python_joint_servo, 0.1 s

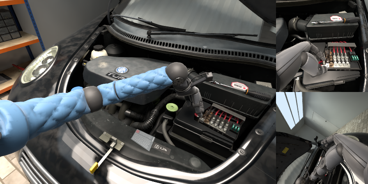R joints 47 5 -47 134 -11 -65 126, 518 70 501, 36 93 12, 93 -36 -3, 96, tips 17 -13 122, 29 106 124, 6 107 125, -18 107 121. L joints 63 46 -26 84 44 -80 83, 716 407 289, 31 -50 -81, -56 -78 27, 8, tips 17 -29 123, 25 -63 125, 6 -44 75, -13 -40 66. Torso joints 178. Camera 362 63 715, 21 75 -63, 97 -23 4
right.servo_j([0.828, 0.088, -0.825, 2.347, -0.197, -1.141, 2.200])
right.gripper.move(0.096)
right.move_thumb(0.017, -0.013, 0.122)
right.move_index(0.029, 0.106, 0.124)
right.move_middle(0.006, 0.107, 0.125)
right.move_ring(-0.018, 0.107, 0.121)
left.servo_j([1.099, 0.808, -0.461, 1.473, 0.764, -1.401, 1.447])
left.gripper.move(0.008)
left.move_thumb(0.017, -0.029, 0.123)
left.move_index(0.025, -0.063, 0.125)
left.move_middle(0.006, -0.044, 0.075)
left.move_ring(-0.013, -0.040, 0.066)
torso.move(0.178)

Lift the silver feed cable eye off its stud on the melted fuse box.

left.servo_j([1.090, 0.812, -0.459, 1.475, 0.764, -1.395, 1.446])
left.move_index(0.024, -0.063, 0.125)
left.move_ring(-0.013, -0.040, 0.067)
